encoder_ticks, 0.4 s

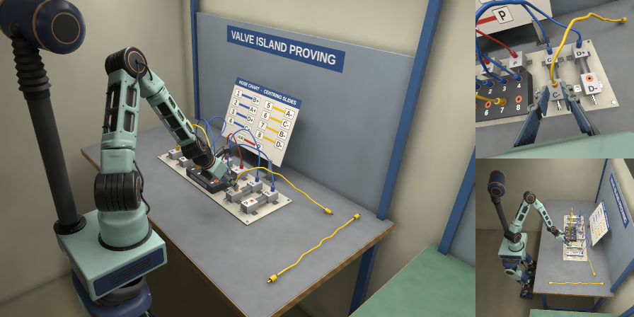R joints -57 37 -40 132 -19 -19 46, 529 135 92, 62 3 -78, 6 -100 1, 30. Torso joints 421. Base. Camera -270 -838 899, 57 67 -48, 77 -64 2
1403,2466,1593,3555,1835,1829,2574,30,421,0,0,2048

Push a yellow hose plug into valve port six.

1694,2337,1805,3524,1422,1928,2695,30,421,0,0,2048
